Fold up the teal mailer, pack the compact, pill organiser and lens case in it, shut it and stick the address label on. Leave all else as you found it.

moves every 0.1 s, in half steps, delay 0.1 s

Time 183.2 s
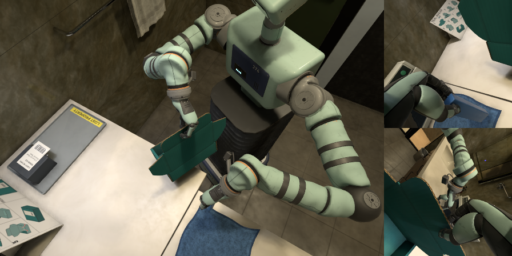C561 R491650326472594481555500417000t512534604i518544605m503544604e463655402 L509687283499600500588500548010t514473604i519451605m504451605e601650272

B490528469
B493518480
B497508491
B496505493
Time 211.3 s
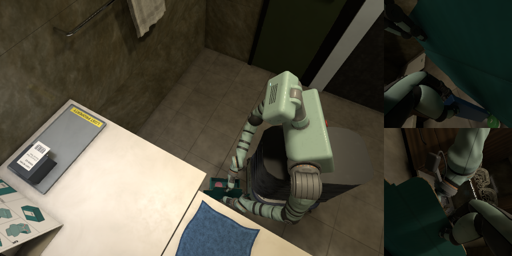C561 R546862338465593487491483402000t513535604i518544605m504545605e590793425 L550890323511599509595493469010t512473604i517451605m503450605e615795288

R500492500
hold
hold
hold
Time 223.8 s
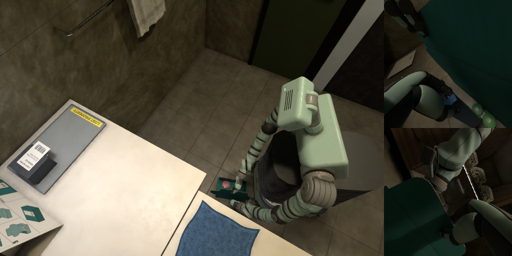C561 R559878337459588475477464410000t512535604i516544605m507546605e610795411 L564906323515597518593493463010t513473604i519451605m503450605e603795288

R501488502 L502488499
R501488502 L500486500
R500488500 L500486500
R502486499 L503486501
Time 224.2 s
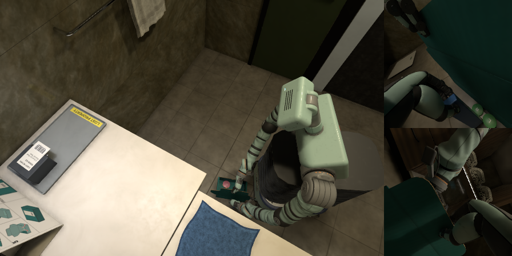C561 R559876337459588476477464410000t512535604i516544605m507546605e610795413 L564904323515597518593493463010t513473604i519451605m503450605e606795285

R502486499 L501486502
R500486500t508524487m497489493 L501486502
R501486502 L501486502
R501486502 L502486499
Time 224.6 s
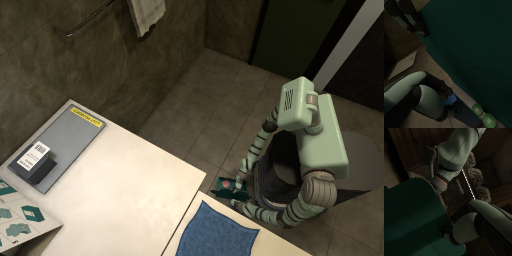C561 R559874337459588475477464410000t512535604i516544605m505546605e611796415 L565902323515597518593493463010t513473604i519451605m503450605e609795282

R500486500m503488493 L502486499
R500488500 L500486500
R502490499 L503490501
R503492501 L503492501
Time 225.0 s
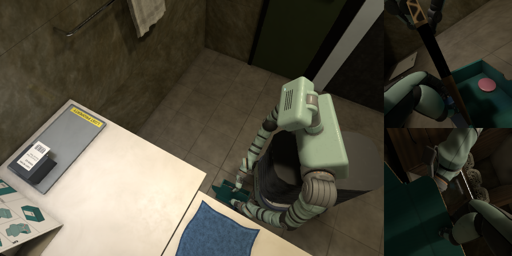C561 R559872337459588475477464410000t514535604i516545605m501543603e612796417 L564900323515597518593493463010t514473604i519451605m503450605e612795281

Rt504524488i501482491m503491495
R500496500
hold
Ri500481491m500492495
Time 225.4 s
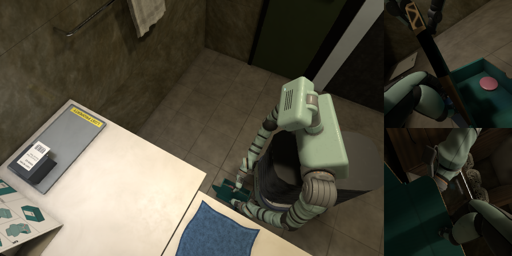C561 R559871337459588475477464410000t515535604i516545605m504544604e612796418 L565899323515597518593493463010t514473604i519451605m503450605e613795280

hold
R501494502502500499500 L500496500
R501490515510496498500 L499492492
R502486529518492497500 L501488485
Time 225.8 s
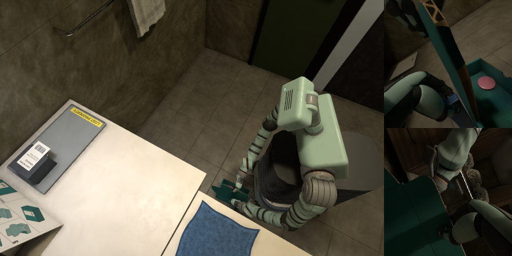C561 R559871337459588476477465409000t515535604i517545606m504544604e612796418 L565899323515597518593493463010t514473604i519451605m503450605e613795280

R503482535522490496500 L502486482
R503482535522490496500t502524488i499480490m500492496 L500486483
R503484535523490498500 L501490491
R503484535525490497500
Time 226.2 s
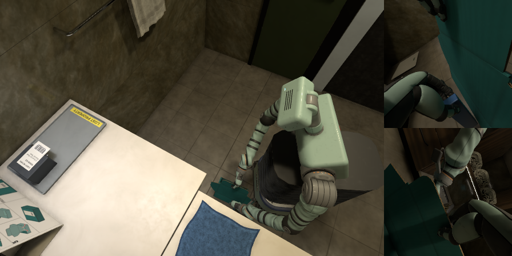C561 R559869345463592487483480404000t515534604i517545606m504543603e609794427 L564897319515597518593493463010t514473604i519451605m503450605e614794276

R503482535524490495500
R502484533522490496500 Li497515494m501508496
R501490521514494497500
hold
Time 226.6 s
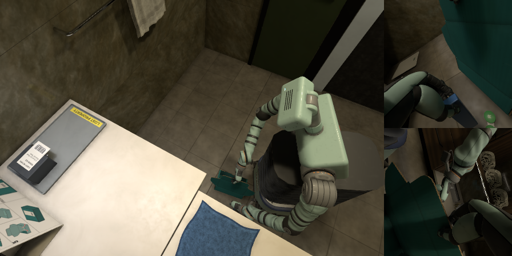C561 R560866353465594501490498401000t515534604i517544606m503542603e603791434 L565897319515597518593493463010t514473604i518451605m504450605e614794275

Rt501525487m501494497
Lt502478491i501514494m500505497
hold
hold
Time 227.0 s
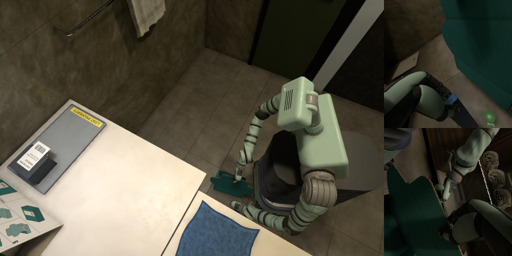C561 R560866354466594503491500400000t515534604i517544606m503542603e602791435 L564897319515597518593493463009t514473605i515451605m504452604e614794275

R500496500 L500498500
R499496498
hold
Rt500525487m501495497 Lt501479492i502515494
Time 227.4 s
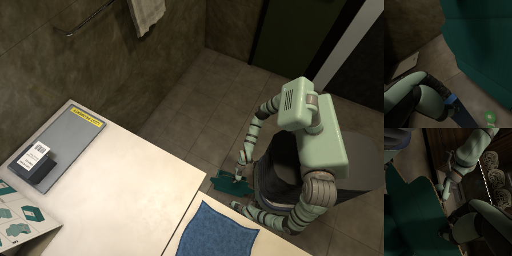C561 R560866354466594503491500400000t515534604i517544606m503542603e602791435 L564897319515597518593493463009t515473604i515450605m504451604e614794276

hold
hold
B496499500
B486495500
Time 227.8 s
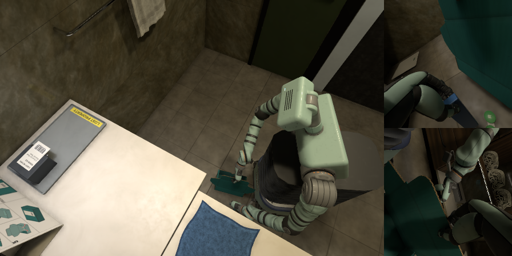C561 R560866353466594503491500400000t514534604i517544606m505543604e602791435 L564897319515597518593493463010t514473604i519451605m504450604e614794276

Rt500525487m499495498 B476491500
L502492499 B474491500
B483494500
Rm501494496
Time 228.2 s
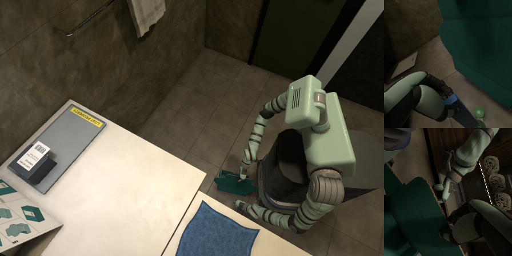C561 R569865356466594503491499400000t514534604i517544606m503543604e611791437 L573897321514597518593493463010t513473604i519451605m504450604e623794278

hold
hold
hold
Rm499495498
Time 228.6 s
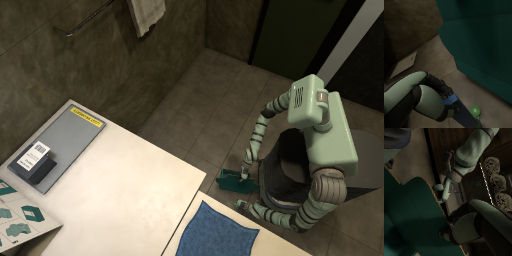C561 R570866356467594503491500400000t513534604i517544606m505543604e612791437 L574898321515597518593493463010t513473604i519451605m504450604e623794278

hold
hold
Rt501525487m501493496
hold
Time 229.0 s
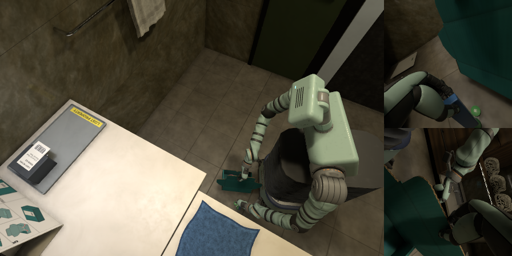C561 R570866356466594503491500400000t513534604i517544605m503544604e612791437 L575897321515597518593493463010t513473604i519451605m504450604e624794278

hold
Rm500494497 L496498495501490502500
L491502488503476503500
L487504483505466502500
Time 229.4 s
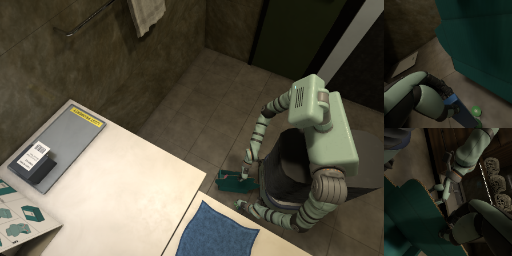C561 R570866356466594503491499400000t513534604i517544605m505544604e612791437 L574898321514597519594494466010t513473604i519451605m504450604e625794279

L487506482505464502500
L487506482504464505500
L488504481504464505500
L492510486503472503500
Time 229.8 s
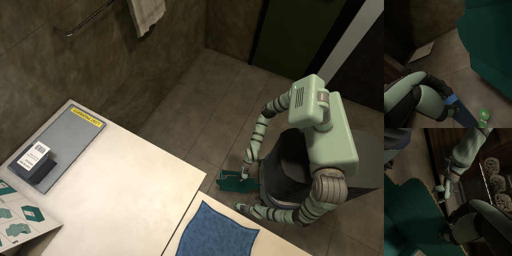C561 R570866356466594503491500400000t513534604i517544605m504544604e612791437 L571899317506596526600497492010t513473604i519451605m504450604e629796286

L495518491503482501500
L495522498t503479492i497515494m499506498
L498524501
L504518499
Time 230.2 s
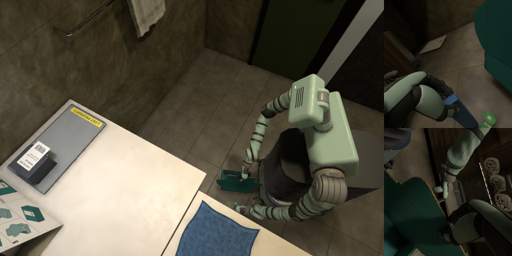C561 R570866356466594503491500400000t513534604i517544605m504544604e612791437 L569904315500596529600498506010t513473604i518451605m504450605e624797291

L515506499
L527504503
L529502508
L526498512
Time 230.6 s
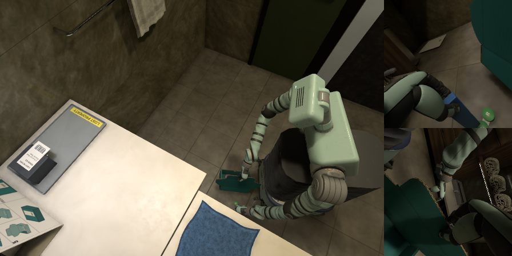C561 R570866356466594503491499400000t513534604i517544605m504544604e612791437 L571906315500596528600498507009t515472604i516450605m503451605e619797294

L528498511t499479492
L528498511
L528498511
L524498512500500500500
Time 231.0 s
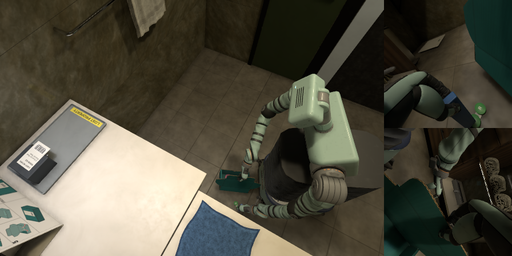C561 R570866356466594503491499400000t513534604i517544605m504544604e612791437 L577906317500596528600498507009t516472604i516450605m503451605e625797294

L520498514t498479492i501516493m501505498
L515498518
L513498523
Ri499481489m500495498 L510498526
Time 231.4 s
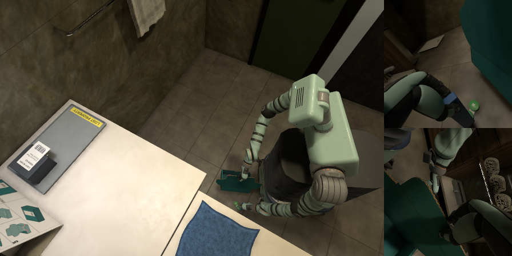C561 R570866356466594503491499400000t513534604i517544605m504544604e612791437 L581906320500596529600498507009t515473604i516451605m504451605e629797296

L509498524
L506496515
L501494497
L499494485
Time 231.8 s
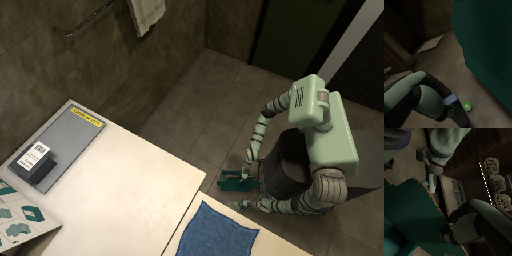C561 R570866356466594503491499400000t512534604i517543605m504544605e612791437 L582907325500596528600498507010t513473605i516452605m504450605e630797299

L497494482
L499494485
L500496494
Lt500478491i501514494
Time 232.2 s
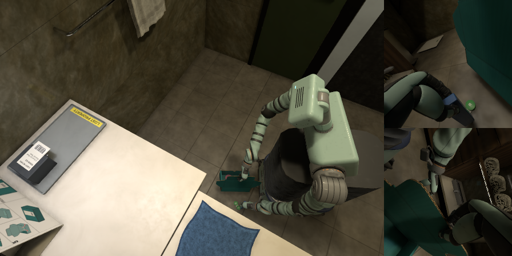C561 R570866356466594503491499400000t512534604i517543605m504544605e612791437 L582906322500596528600498507010t512473605i516452605m504450605e631797296

hold
hold
R502498523500498500500 L501488502t502479492i498513495m500508497
R501498559500496500500 L501472502
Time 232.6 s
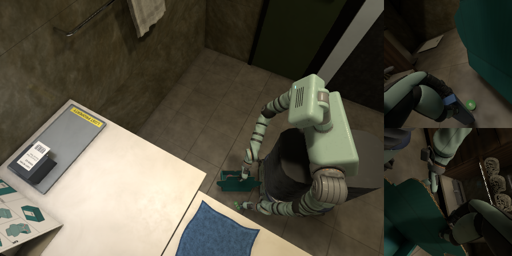C561 R570866356466594503491499400000t512534604i517543605m504544605e612791437 L582906322500596528600498507010t510473604i519452605m504449606e631797296

R501500583500494500500 L494468496
R501500587500494500500 L486474490
R500500585500494500500 L478484487
R502502585500492500500t503526487i499483491m500494497 L475494484
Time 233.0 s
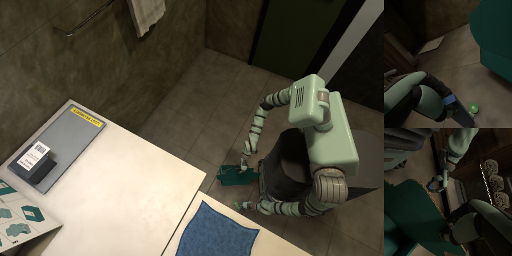C561 R570866372466594501495499400000t512534604i517543605m504545605e610785451 L580901321500596528600498507010t510473604i517451605m503449606e639796295

R503502587502494499500 L469496482t504479492i500514494m500509496
R500500585502494499500 L468496482
R502500585500494500500 L468496482
R502500585500494500500 L469496482
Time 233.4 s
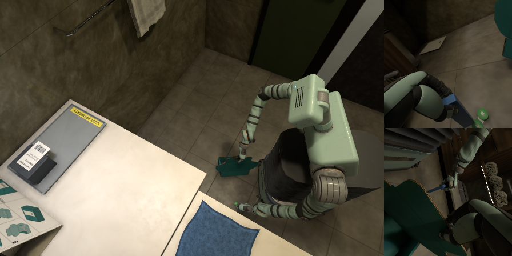C561 R570867391466594500500499400000t512534604i517543605m504544604e607776463 L574900317500596529600498507010t511473604i517452605m503449606e634797292

R500500585500494500500 L480496486
R500500585500492500500 L491496493
R502500585502492499500
R503500587502494499500 Lt505479492
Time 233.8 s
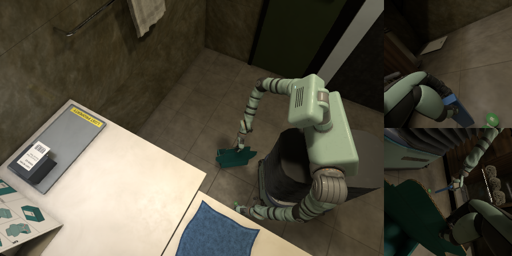C561 R570867410466594497505499400000t512534604i517543605m504544604e602765470 L569900314500596528600498507010t511473604i518452605m503449606e629797290

R500500585500494500500
R500500585500494500500
R502500585502494499500
R502500585502494499500
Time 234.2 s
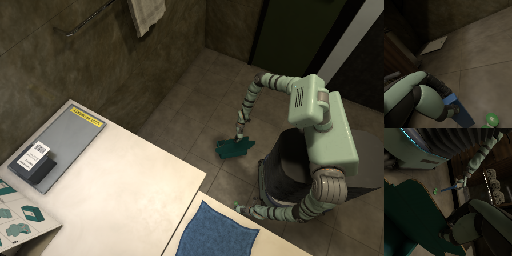C561 R570868430466594496509499400000t512534604i517543605m504544604e599758474 L569900314500596528600498507010t513473605i518451605m503450605e629797290

R501502577502494499500
R501506566500494500500
R503512546500496500500
R501520521
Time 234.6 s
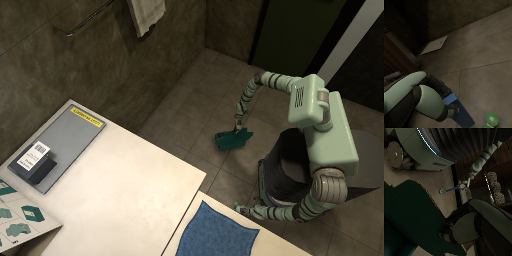C561 R570869447466594494514499401000t512534604i517543605m504544604e599757474 L569900314500596528600498507010t513473605i518451605m503450605e629797290

R500522496506500500500t504527486
R504520477511500502500
R506518466516500503500
R505518457518500502500
